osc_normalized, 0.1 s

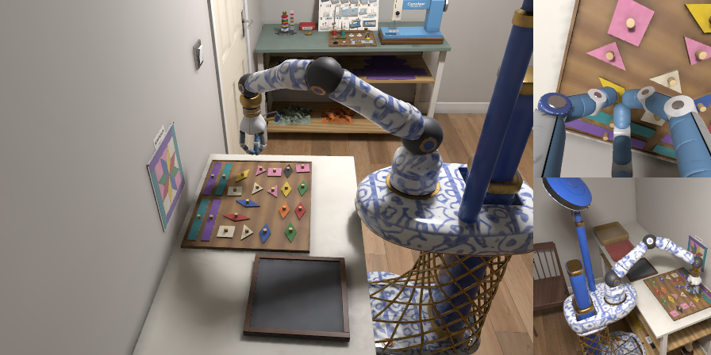R 570 -183 914, 0 0 -100, 12 99 0, 6, tips 0 -14 144, 8 4 143, -8 5 143. Base. Camera 372 1073 1717, 10 -80 -59, -99 -9 -5

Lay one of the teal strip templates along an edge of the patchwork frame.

[0.102, 0.026, -0.040, 0.000, 0.001, -0.012, 0.73, 0.000, 0.000, 0.000, 0.000, 0.000, 0.000, 0.000, 0.000, 0.000, 0.000, 0.000, 0.000]
